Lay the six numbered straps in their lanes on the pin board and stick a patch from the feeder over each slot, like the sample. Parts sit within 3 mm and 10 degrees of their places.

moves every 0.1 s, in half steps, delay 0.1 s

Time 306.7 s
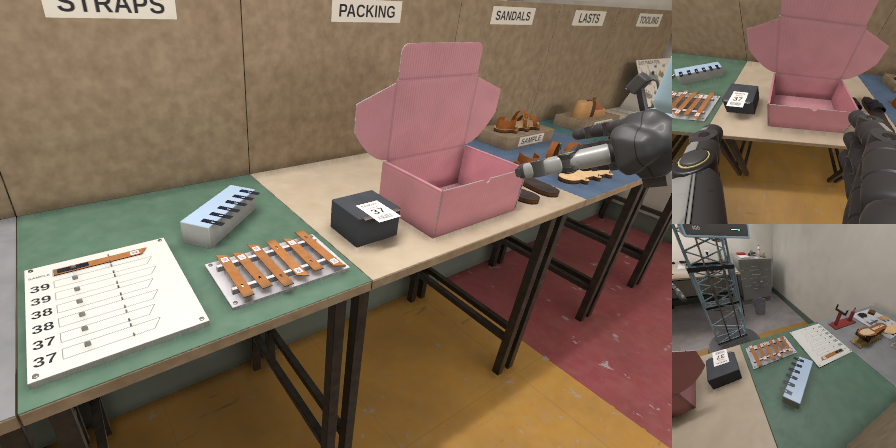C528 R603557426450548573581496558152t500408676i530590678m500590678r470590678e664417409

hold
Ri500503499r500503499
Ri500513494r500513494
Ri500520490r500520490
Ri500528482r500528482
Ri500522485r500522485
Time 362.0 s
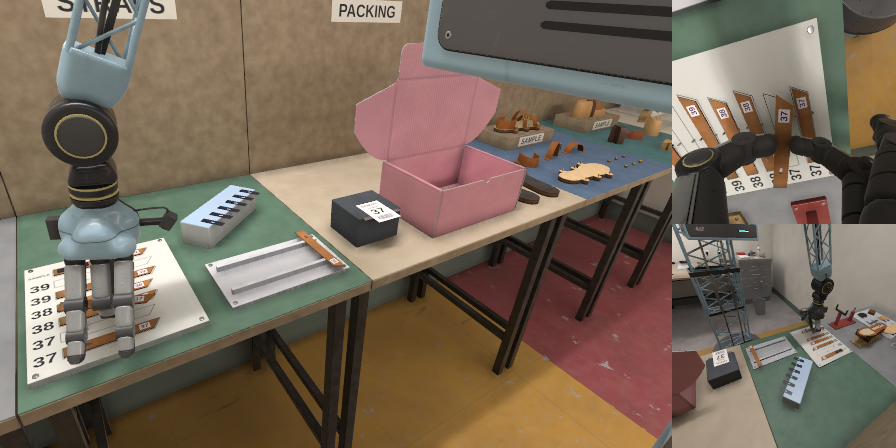C528 R420609376498600496534497406012t500480657i530611667m500516660r470612668e472436396

R492528494492462492500
R496526498496476496500
R498514498
hold
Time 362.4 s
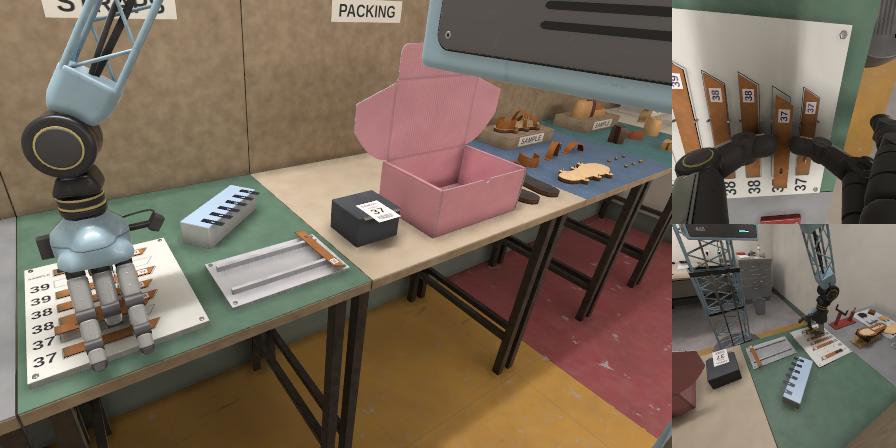C528 R419614375506599492556490418012t500480657i530611667m500516660r470612668e476450406

hold
hold
R502500502
R504500504
R506500506
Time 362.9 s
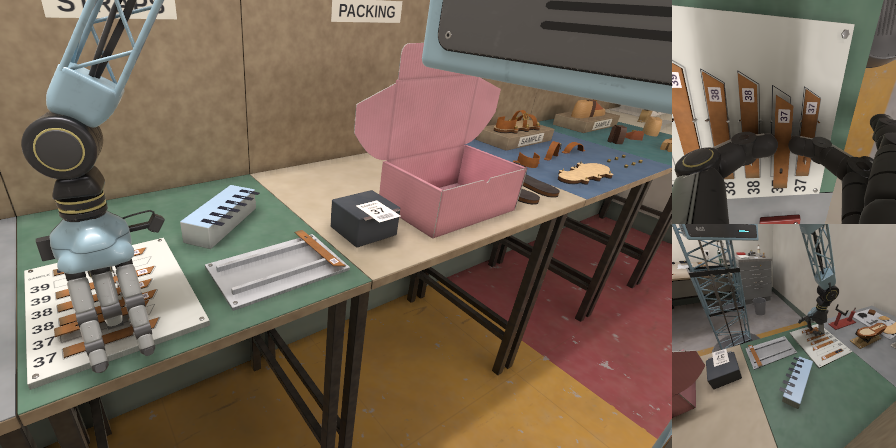C528 R419614375506599492556490418012t500480657i530611667m500516660r470612668e476450406

R506500506
R504502504
R500504502
R500506502
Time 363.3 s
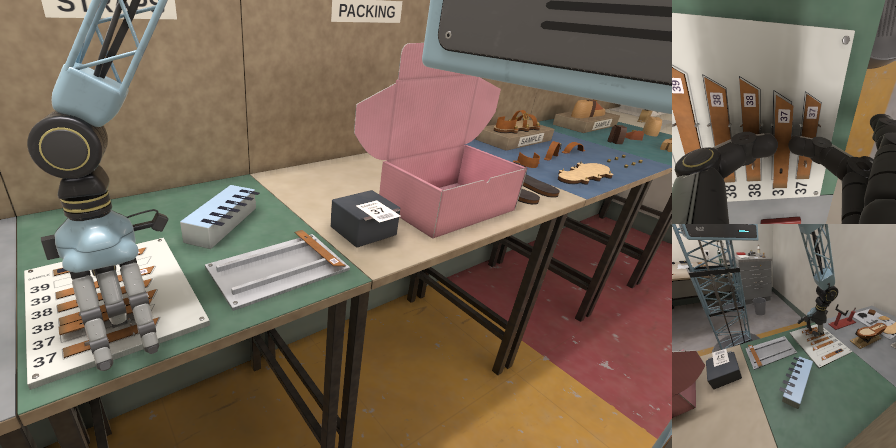C528 R420614376506599492556490418012t500480657i530611667m500516660r470612668e477450406

R500506500
R500508500
R500508500
hold
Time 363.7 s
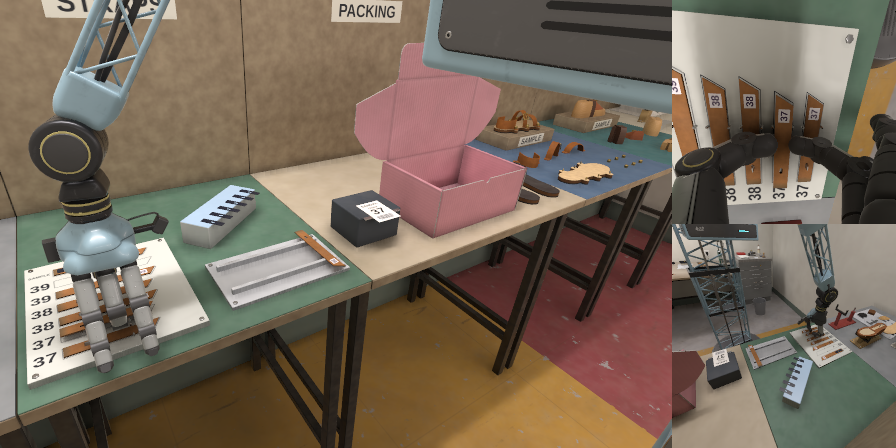C528 R420616376506599492556490418012t500480657i530611667m500516660r470612668e477452406

hold
hold
Rt500501500m500499500r500503498
Rt500499500m500499500r500501500
Rm500501500
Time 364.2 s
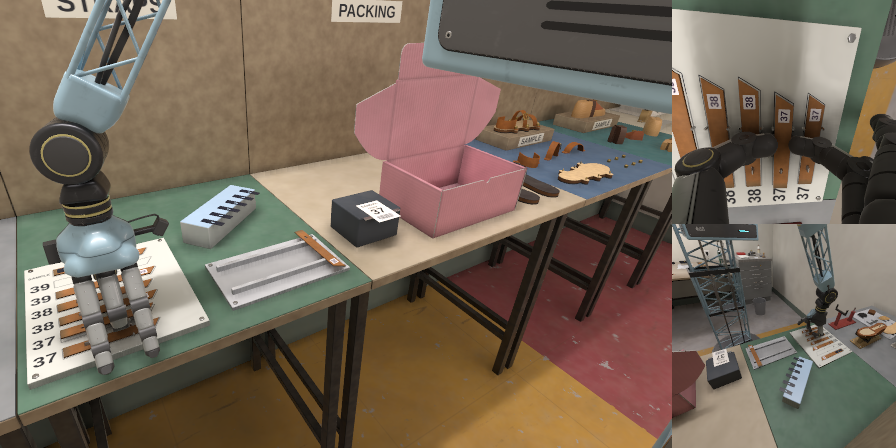C528 R420617376506599492556490418012t500480657i530611667m500516660r470612668e477452406

hold
Rt500498500m500502500r500498501
Rt500498500i500506496m500504500r500506496
Ri500510493r500509493
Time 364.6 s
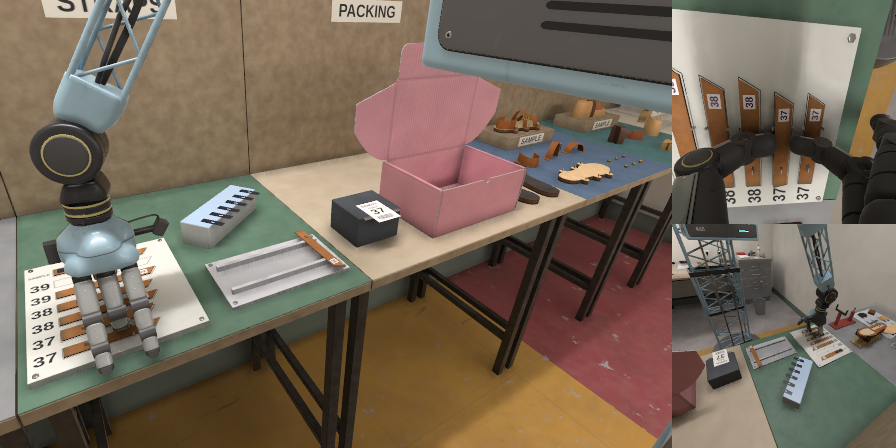C528 R420617376506599492556490418014t500479657i530611667m500516660r470611668e477452406

Ri500511492r500511491
Ri500508494r500508493
Ri500505496r500505495
Rr500503497
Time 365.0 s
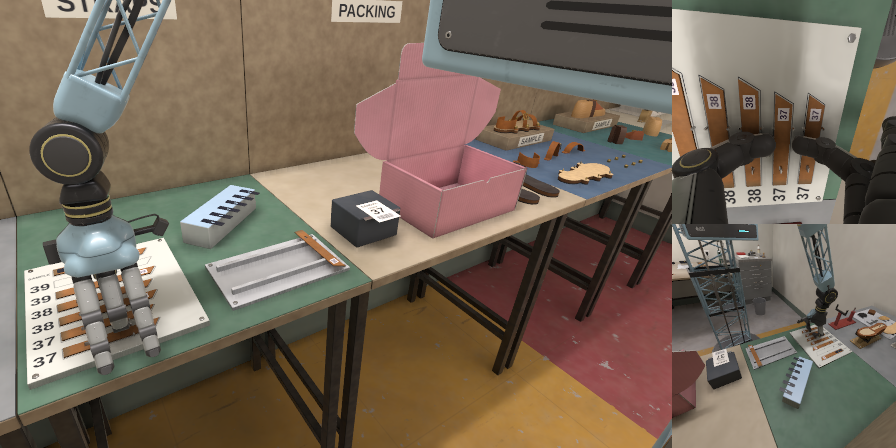C528 R420617376506599492556490418018t500478657i530622660m500520660r470621660e477452406

Ri500501499
hold
hold
R506476502502504504500t500497500i500502498m500504500r500501500
